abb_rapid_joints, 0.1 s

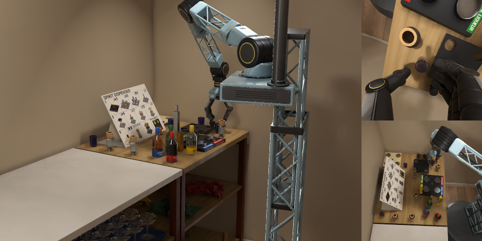R joints 33 66 -40 101 -115 -40 65, 361 -580 98, 0 1 -100, 100 8 0, 54, tips 0 -40 176, 30 37 178, 0 38 178, -30 37 178. Torso joints 707. Base. Camera -310 2367 827, 28 -93 -24, -96 -29 1
MoveAbsJ [33.2,66.3,-39.8,100.9,-114.8,-40.4,64.7], vmax, fine, tool0;
g_MoveTo 54.3;
Set_thumb [0.0,-39.7,176.0];
Set_index [30.3,37.4,177.8];
Set_middle [0.0,37.9,177.9];
Set_ring [-30.3,37.3,177.9];
Set_torso [706.7];
Set_base [0.0,0.0,0.0];

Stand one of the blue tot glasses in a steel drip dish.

MoveAbsJ [33.5,66.7,-39.1,101.0,-113.7,-39.3,63.8], vmax, fine, tool0;
g_MoveTo 53.9;
Set_thumb [0.0,-39.5,176.4];
Set_index [30.3,37.1,177.8];
Set_middle [0.0,38.0,177.9];
Set_ring [-30.3,38.2,178.0];
